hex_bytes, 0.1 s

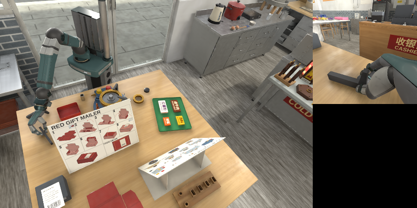R -554 988 533, 43 78 -44, -72 0 -70, 8, tips 15 33 124, 25 55 126, 5 56 125. Base. Camera 1007, 10 76 64, 99 -13 0

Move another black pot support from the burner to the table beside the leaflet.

800800800800800800DCF7FD7DA80380081E80180081C801800800800
